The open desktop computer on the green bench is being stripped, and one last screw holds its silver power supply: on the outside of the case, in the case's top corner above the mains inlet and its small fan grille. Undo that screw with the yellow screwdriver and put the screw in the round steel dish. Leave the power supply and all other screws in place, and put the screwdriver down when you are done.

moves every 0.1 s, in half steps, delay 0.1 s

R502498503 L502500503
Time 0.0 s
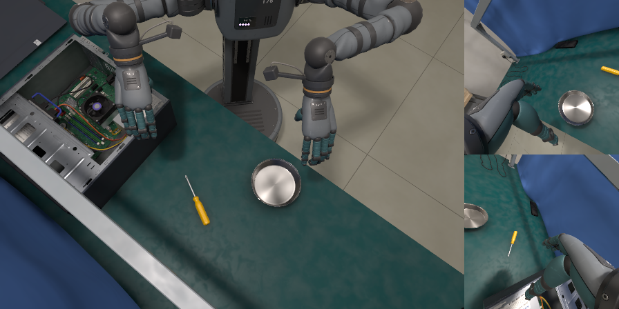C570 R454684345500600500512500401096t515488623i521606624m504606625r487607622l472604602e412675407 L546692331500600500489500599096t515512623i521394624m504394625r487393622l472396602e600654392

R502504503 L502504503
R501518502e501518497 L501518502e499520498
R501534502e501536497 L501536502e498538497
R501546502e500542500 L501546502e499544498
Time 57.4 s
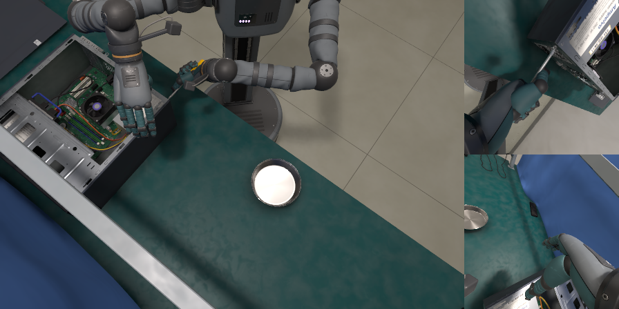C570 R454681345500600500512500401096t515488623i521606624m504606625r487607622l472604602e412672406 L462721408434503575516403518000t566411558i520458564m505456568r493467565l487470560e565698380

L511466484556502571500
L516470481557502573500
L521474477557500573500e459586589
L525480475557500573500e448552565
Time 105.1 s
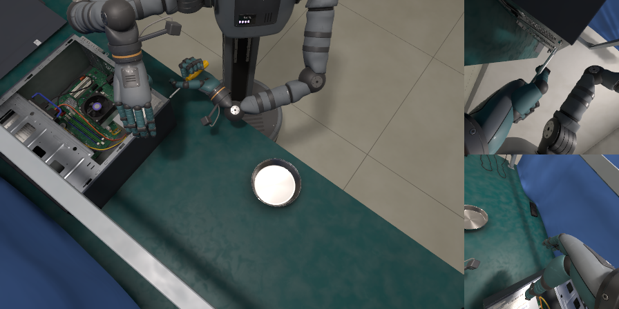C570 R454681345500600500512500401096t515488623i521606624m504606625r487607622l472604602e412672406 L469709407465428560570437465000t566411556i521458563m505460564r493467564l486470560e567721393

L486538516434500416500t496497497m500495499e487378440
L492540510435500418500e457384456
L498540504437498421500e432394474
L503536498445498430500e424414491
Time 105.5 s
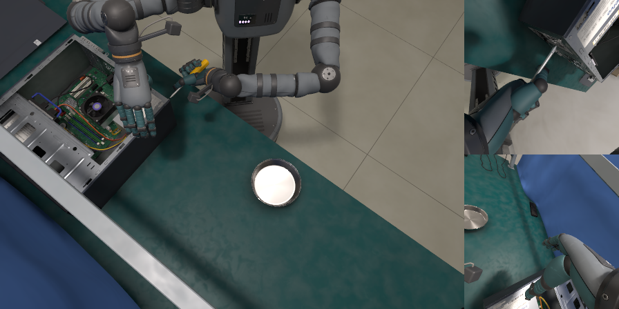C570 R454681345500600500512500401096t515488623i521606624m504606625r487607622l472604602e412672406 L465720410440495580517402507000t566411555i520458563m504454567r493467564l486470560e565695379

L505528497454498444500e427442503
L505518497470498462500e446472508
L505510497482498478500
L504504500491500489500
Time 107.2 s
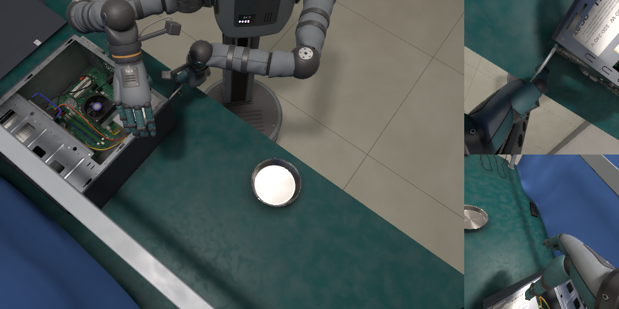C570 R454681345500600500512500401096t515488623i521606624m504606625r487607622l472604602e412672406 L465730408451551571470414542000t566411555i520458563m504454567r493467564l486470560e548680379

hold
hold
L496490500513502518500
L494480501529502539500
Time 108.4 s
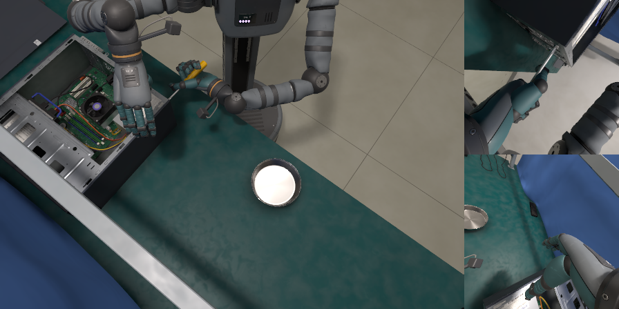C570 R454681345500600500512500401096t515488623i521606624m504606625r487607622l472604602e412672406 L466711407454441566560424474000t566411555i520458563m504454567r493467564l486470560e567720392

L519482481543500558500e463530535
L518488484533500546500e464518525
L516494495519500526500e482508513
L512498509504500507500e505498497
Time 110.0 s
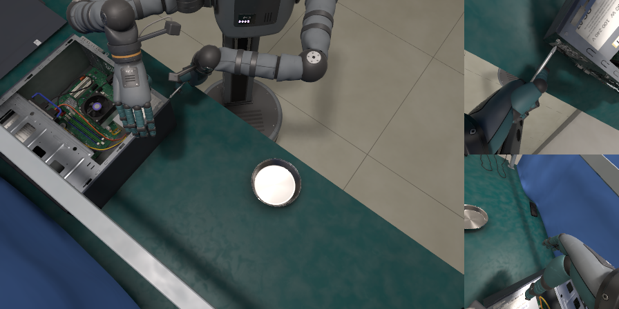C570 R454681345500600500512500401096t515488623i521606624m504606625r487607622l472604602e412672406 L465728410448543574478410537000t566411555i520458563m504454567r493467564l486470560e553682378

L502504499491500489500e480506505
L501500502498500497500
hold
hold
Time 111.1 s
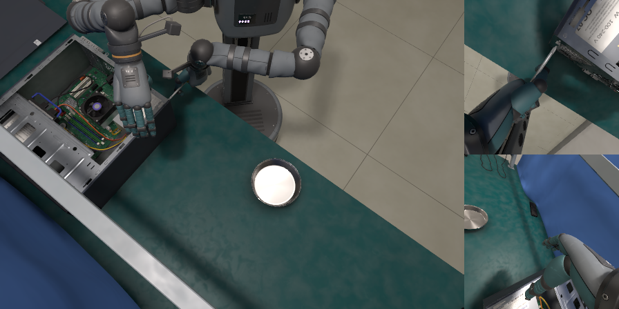C570 R454681345500600500512500401096t515488623i521606624m504606625r487607622l472604602e412672406 L466730409452551571470414542000t566411555i520458563m504454567r493467564l486470560e548680379

L498498497
L498500497
L498500497
hold
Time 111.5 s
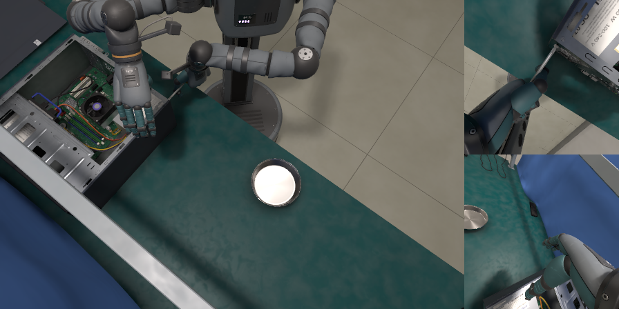C570 R454681345500600500512500401096t515488623i521606624m504606625r487607622l472604602e412672406 L465730408452551571470414542000t566411555i520458563m504454567r493467564l486470560e548680379

hold
hold
L498488501516502523500
L495476503534502547500
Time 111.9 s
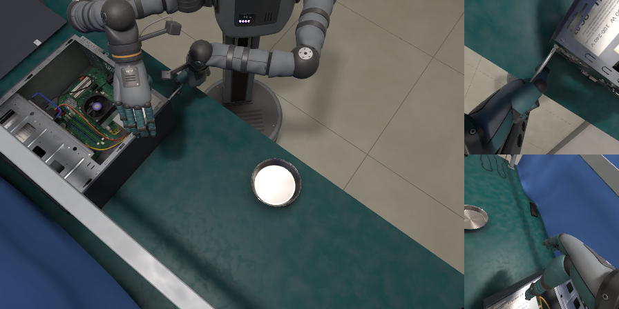C570 R454681345500600500512500401096t515488623i521606624m504606625r487607622l472604602e412672406 L465729408450549571472413540000t566411555i520458563m504454567r493467564l486470560e548680379

L498472504541502555500
L499472503541502552500e553586514
L501470502541502552500e544578522
L504470500540500553500e535570526
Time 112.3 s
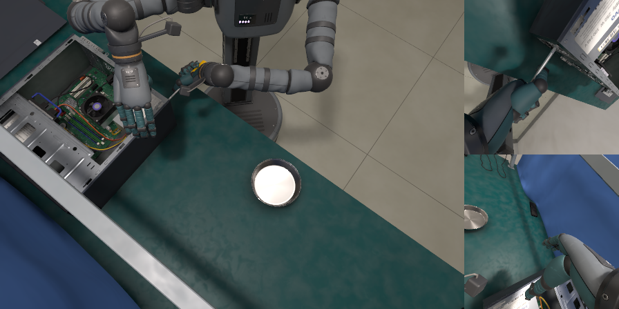C570 R454681345500600500512500401096t515488623i521606624m504606625r487607622l472604602e412672406 L463722409440503580510401512000t566411555i520458563m504454567r493467564l486470560e561697380

L505474497536500546500e523566530
L507480496531502539500e508566535
L509482495528502537500
L509482495528500537500
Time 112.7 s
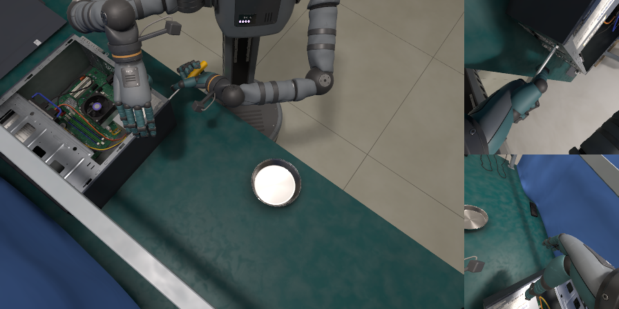C570 R454681345500600500512500401096t515488623i521606624m504606625r487607622l472604602e412672406 L465715408446463575543411486000t566411555i520458563m504454567r493467564l486470560e567712386

L509484495528500537500
L510484494527502535500
L513486494528502534500e479532531
L515486493528502537500e479522523
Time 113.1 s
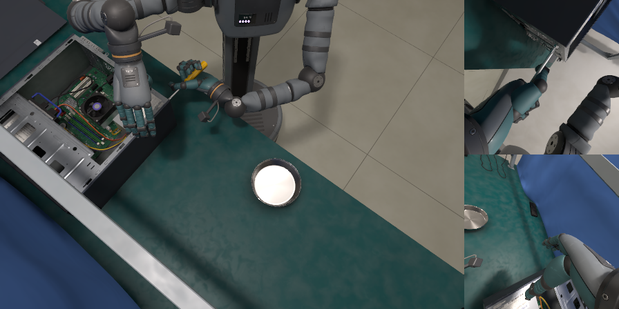C570 R454681345500600500512500401096t515488623i521606624m504606625r487607622l472604602e412672406 L467710406459435564565430470000t566410555i520458563m504454567r493467564l486470560e565724396

L515488493528502537500e474516519
L513490494525500534500e474512516
L511494498515500521500e484502505
L507496503e495496496
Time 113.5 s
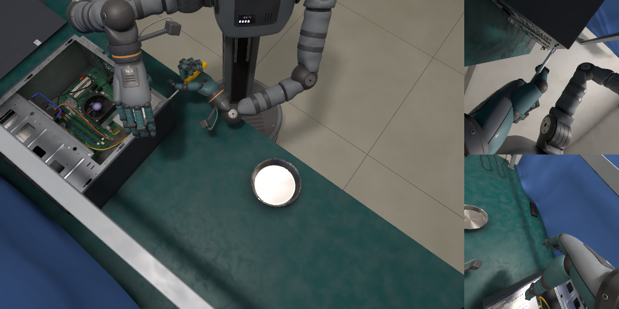C570 R454681345500600500512500401096t515488623i521606624m504606625r487607622l472604602e412672406 L471707404479416549580456459000t566411555i520458563m504454567r493467564l486470560e561729400

L507498507e503496493
L509498511e507496493
L508498514e510496494
L508498514e509496495
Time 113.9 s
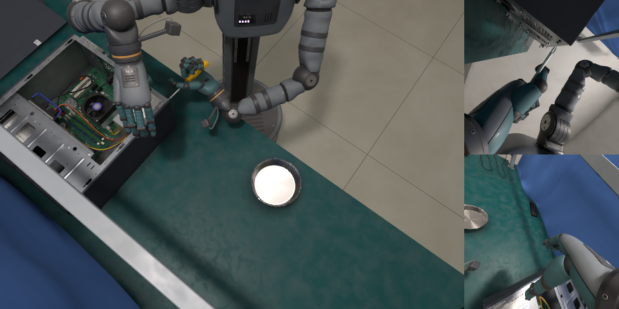C570 R454681345500600500512500401096t515488623i521606624m504606625r487607622l472604602e412672406 L472707405480415548580457458000t566411555i520458563m504454567r493467564l486470560e562728400

L507500507
hold
hold
hold
L493504507483502480500
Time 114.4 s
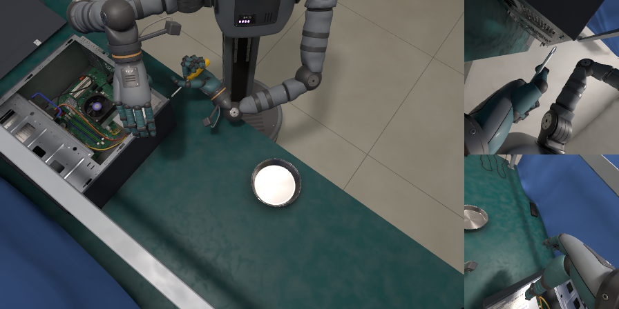C570 R454681345500600500512500401096t515488623i521606624m504606625r487607622l472604602e412672406 L473707406480415548580457458000t566411555i520458563m504454567r493467564l486470560e564728399

L484512512467502457500
L481520514455502443500
L482526516446500432500
L485532514443500427500
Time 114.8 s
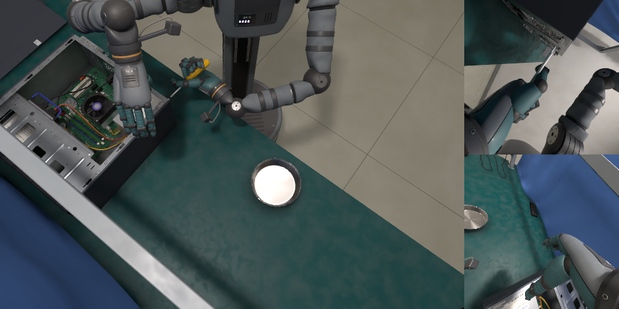C570 R454681345500600500512500401096t515488623i521606624m504606625r487607622l472604602e412672406 L469711408460436565563429469000t566411555i520458563m504454567r493467564l486470560e569717390

L487534510442500425500e472368447
L493536507440500426500e453388470
L498536501441500428500e435404486
L502534496448498435500e429434499
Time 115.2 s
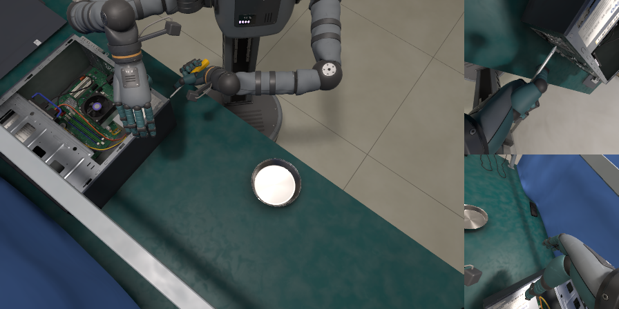C570 R454681345500600500512500401096t515488623i521606624m504606625r487607622l472604602e412672406 L465721411441499581514401509000t566410555i520458563m504454567r493467564l486470560e564689378

L504526495457496446500e430464508
L505516497472498463500e451486509
L505508497485500479500e469494507
L504504500492500491500e482498504
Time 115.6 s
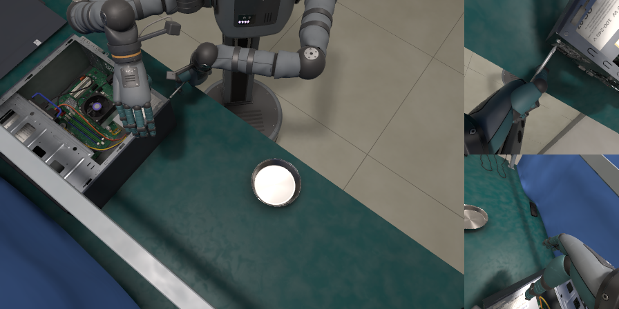C570 R454681345500600500512500401096t515488623i521606624m504606625r487607622l472604602e412672406 L466729409450547573474412539000t566411555i520458563m504454567r493467564l486470560e551679378

L501502502
hold
L501498502500500500500
hold
hold
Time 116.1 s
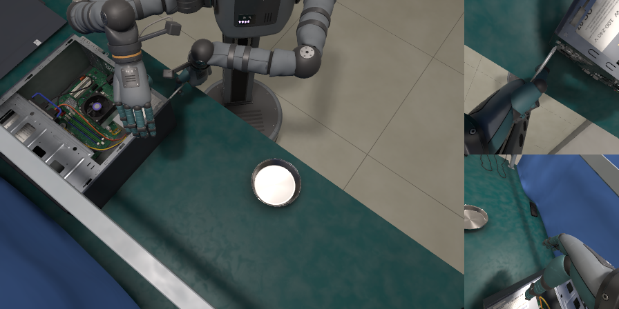C570 R454681345500600500512500401096t515488623i521606624m504606625r487607622l472604602e412672406 L466730409452551571471414542000t566410555i520458563m504454567r493467564l486470560e549679379

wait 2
L501500502
L500500500
L499498498
L498498497
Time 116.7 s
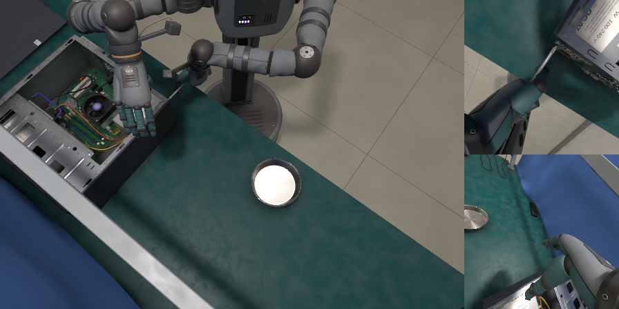C570 R454681345500600500512500401096t515488623i521606624m504606625r487607622l472604602e412672406 L466730409452551571471414542000t566411555i520458563m504454567r493467564l486470560e549679379

L495500496
L496500498
L498500497
hold
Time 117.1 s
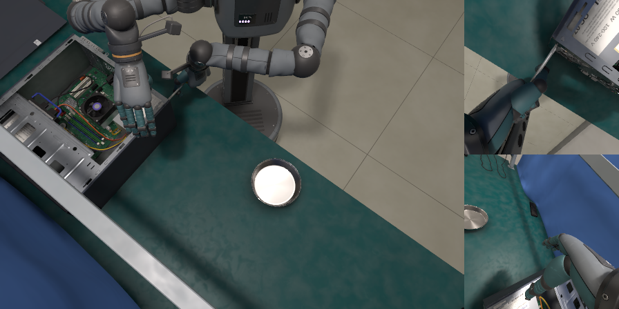C570 R454681345500600500512500401096t515488623i521606624m504606625r487607622l472604602e412672406 L465730408451551571471414542000t566410555i520458563m504454567r493467564l486470560e548679379

hold
L496488500518502522500
L495476503535502545500
L497472502540502553500
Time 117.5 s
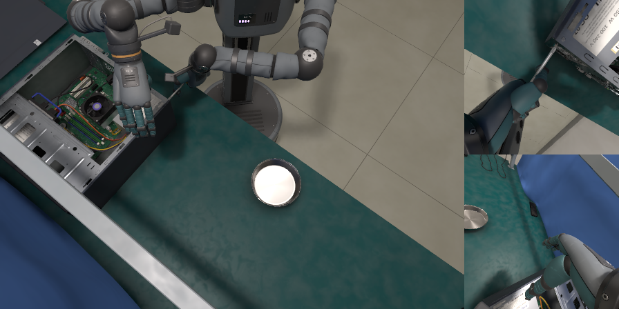C570 R454681345500600500512500401096t515488623i521606624m504606625r487607622l472604602e412672406 L464727409446539575481408534000t566411555i520458563m504454567r493467564l486470560e551682378

L498470501540502553500
L503470501541502555500e545590524
L503472498541502552500e535582530
L505476497536502546500e519574535
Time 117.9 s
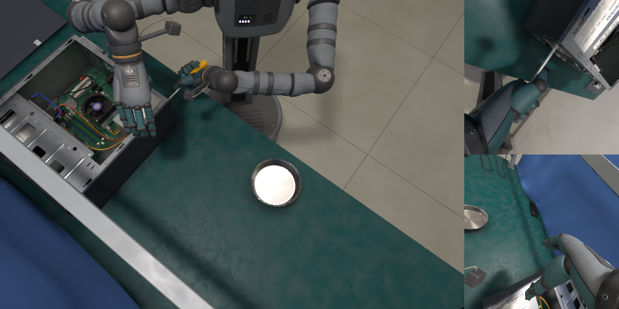C570 R454681345500600500512500401096t515488623i521606624m504606625r487607622l472604602e412672406 L464719409440491580520402504000t566411555i520458563m504454567r493467564l486470560e564701381

L507480496530500540500
L507482496529500539500
L509482495529502536500
L510482494528502537500
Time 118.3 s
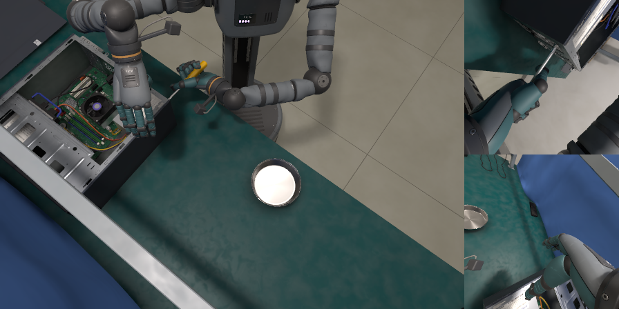C570 R454681345500600500512500401096t515488623i521606624m504606625r487607622l472604602e412672407 L465714408448455573549414482000t566410555i520458563m504454567r493467564l486470560e567716389

L512484493528502537500e484542536
L512486493528502537500e482528525
L512486493528500537500e482520520
L514488492529500536500e477514519
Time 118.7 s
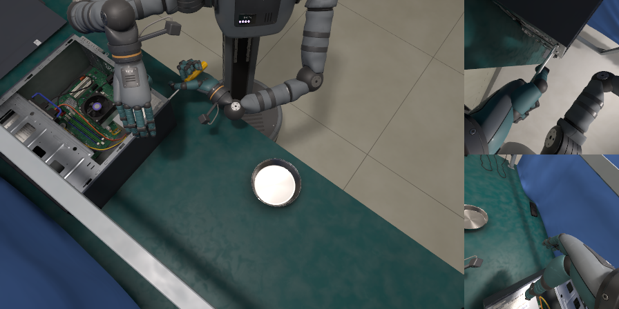C570 R454681345500600500512500401096t515488623i521606624m504606625r487607622l472604602e412672406 L468709406465429561569437466000t566411555i520458563m504454567r493467564l486470560e564726397

L515490493525502534500e472510515
L510494496515502521500e483504506
L507496503e493498497
L507498507e503494493
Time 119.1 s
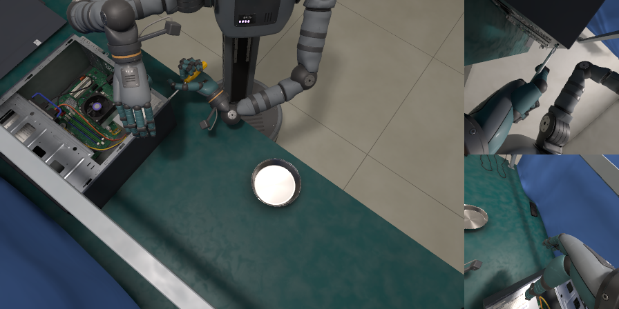C570 R454681345500600500512500401096t515488623i521606624m504606625r487607622l472604602e412672406 L471707403480415549580457458000t566410555i520458563m504454567r493467564l486470560e561728400

L509498511e507494493
L508500514e509496495
L508498514e509496495
Le505498497
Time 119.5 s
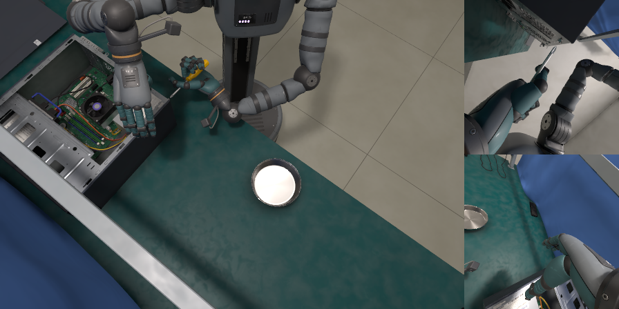C570 R454681345500600500512500401096t515488623i521606624m504606625r487607622l472604602e412672406 L472707405480415549579457457000t566411555i520458563m504454567r493467564l486470560e563727399

L505498504
hold
hold
L493506507484500482500
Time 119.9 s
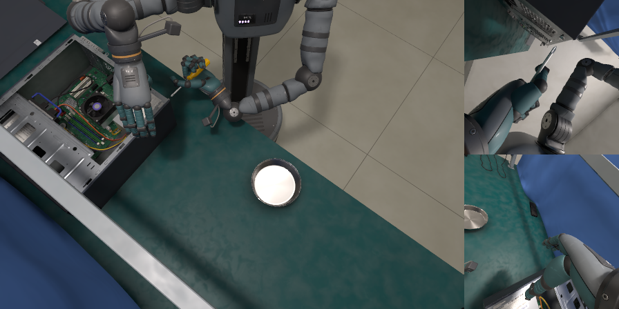C570 R454681345500600500512500401096t515488623i521606624m504606625r487607622l472604602e412672406 L473707406480415549579457457000t566411555i520458563m504454567r493467564l486470560e564727399

L483512511468502459500
L482520513454502441500
L482526516445500430500e520374417
L485530514441500428500e497358427
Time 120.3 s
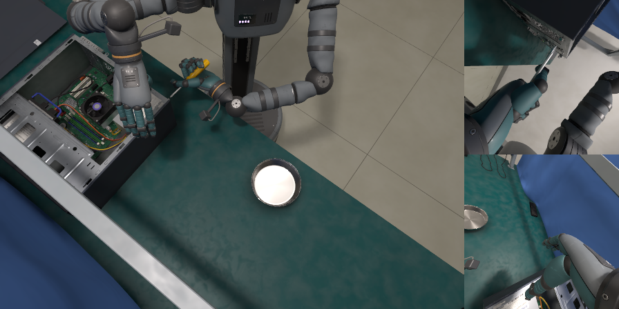C570 R454681345500600500512500401096t515488623i521606624m504606625r487607622l472604602e412672406 L468712409456442569558423473000t566410555i520458563m504454567r493467564l486470560e569717389

L488534512441500428500e471368450
L493536507443500427500e449386470
L498538501442500425500e429406488
L502532496448498435500e427434500
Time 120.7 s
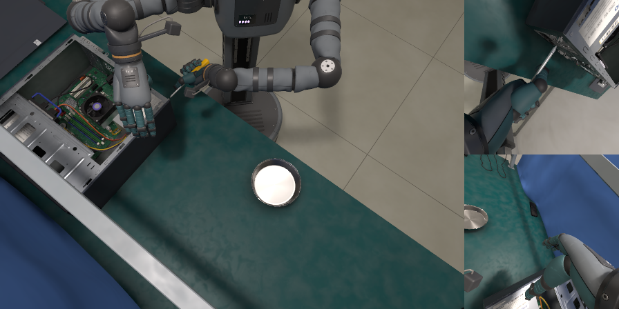C570 R454681345500600500512500401096t515488623i521606624m504606625r487607622l472604602e412672406 L465722411442507581507401513000t566411555i520458563m504454567r493467564l486470560e564688377

L504526495459496448500e434460508
L504518495471498464500e450486510
L505510497482500478500e469496507
L504502500491500489500e482500504
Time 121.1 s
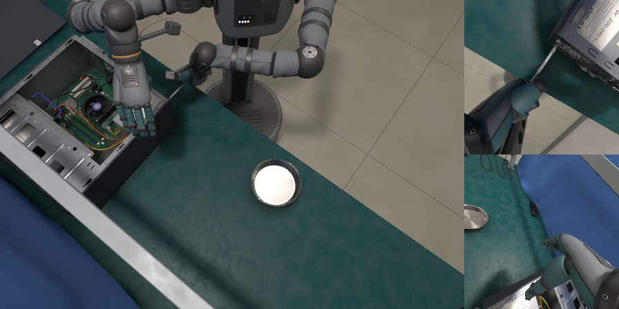C570 R454681345500600500512500401096t515488623i521606624m504606625r487607622l472604602e412672406 L466729409451548572473412540000t566410555i520458563m504454567r493467564l486470560e551678378

L501500502
hold
hold
hold
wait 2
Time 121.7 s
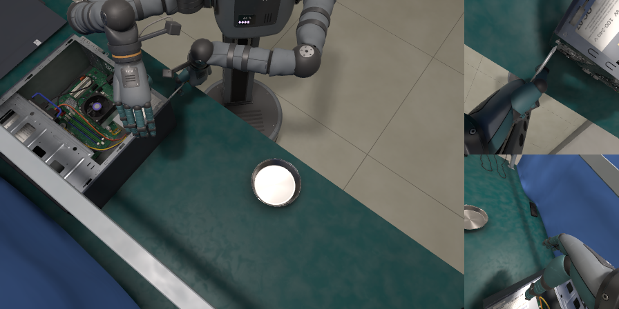C570 R454681345500600500512500401096t515488623i521606624m504606625r487607622l472604602e412672406 L466730409452552571470414542000t566411555i520458563m504454567r493467564l486470560e548678379

L500498500
hold
L499500498
L498500497
L498500497
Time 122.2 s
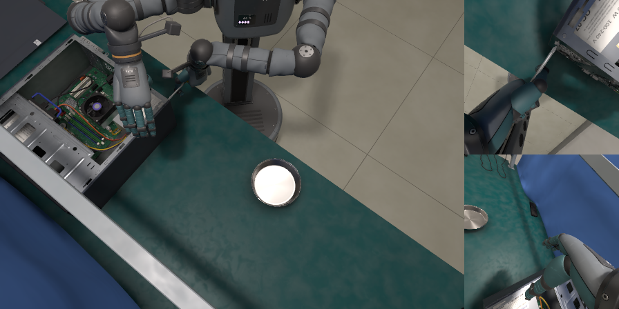C570 R454681345500600500512500401096t515488623i521606624m504606625r487607622l472604602e412672406 L466730408452551571470414542000t566410555i520458563m504454567r493467564l486470560e548678379

L498498497
L498498497500500500500
hold
hold
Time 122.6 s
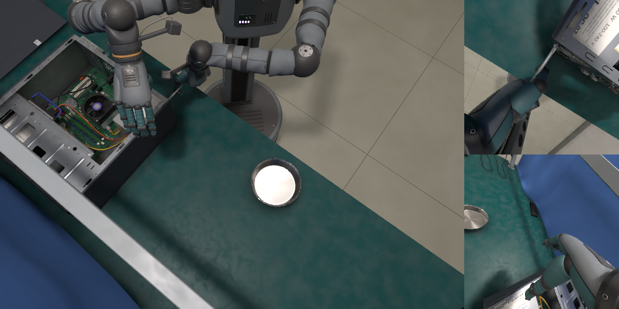C570 R454681345500600500512500401096t515488623i521606624m504606625r487607622l472604602e412672406 L465730408452551571470414542000t566411555i520458563m504454567r493467564l486470560e548678379

hold
L497488499515502521500
L495478503533502543500
L495470503544502555500
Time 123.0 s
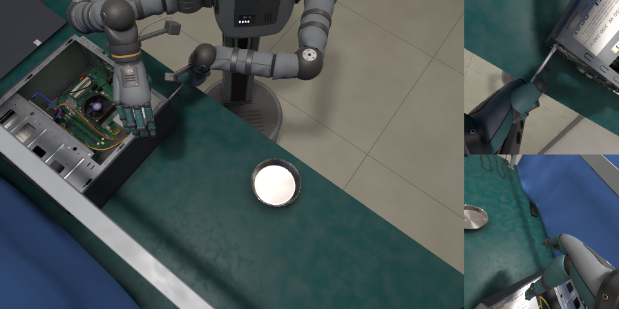C570 R454681345500600500512500401096t515488623i521606624m504606625r487607622l472604602e412672406 L464728408446540574480408534000t566410555i520458563m504454567r493467564l486470560e551681378

L498468501547502560500
L502466499548502562500e551604530
L505468497547502560500e535586535
L509472495541500555500e520578540
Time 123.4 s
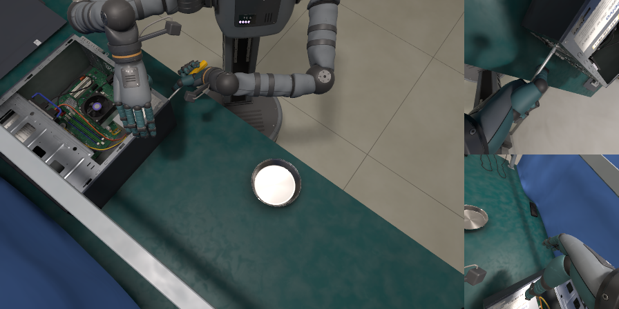C570 R454681345500600500512500401096t515488623i521606624m504606625r487607622l472604602e412672406 L464719409441486579524403500000t566410555i520458563m504454567r493467564l486470560e564702381

L509476495537500548500e506574543
L510480494533502543500e493568546
L512482493530502540500
L512484493529500539500
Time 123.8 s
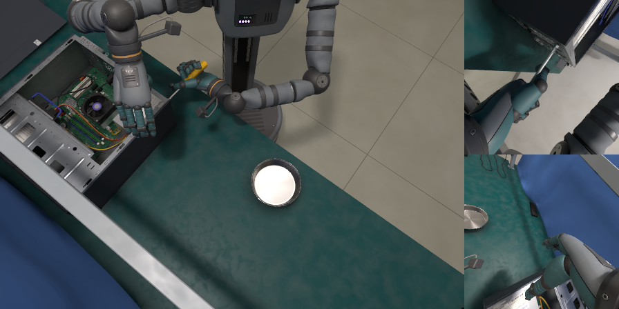C570 R454681345500600500512500401096t515488623i521606624m504606625r487607622l472604602e412672406 L466712407453447570555420476000t566411555i520458563m504454567r493467564l486470560e567718390

L512486493529500536500e481532530
L513488494527502535500e480516517
L513488494524502532500e478512514
L514490496522502529500e478510514
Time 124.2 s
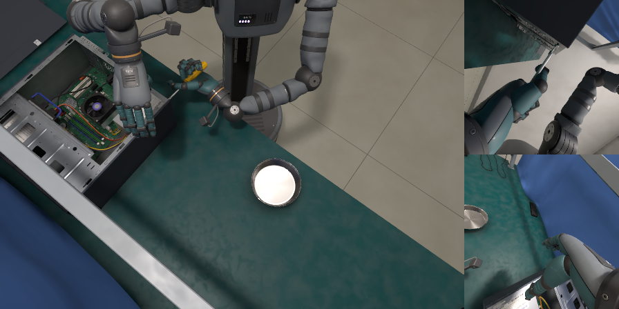C570 R454681345500600500512500401096t515488623i521606624m504606625r487607622l472604602e412672406 L469708405471423556574444462000t566410555i520458563m504454567r493467564l486470560e564726398

L512492497519500526500e479508511
L513494502513500518500e485506507
L511498507508500509500e497502502
L511498510503500505500e503498498
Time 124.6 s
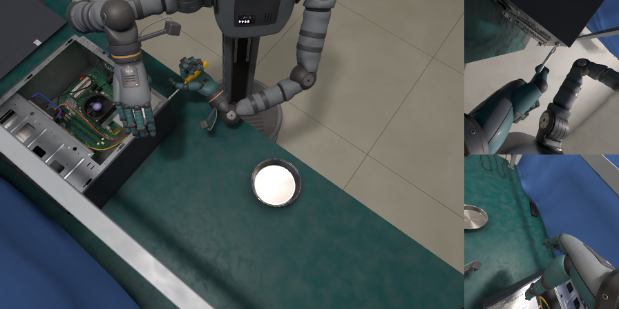C570 R454681345500600500512500401096t515488623i521606624m504606625r487607622l472604602e412672406 L472707404484413546581462456000t566411555i520458563m504454567r493467564l486470560e560728400

L508498509e504498495
hold
hold
L502498503
hold
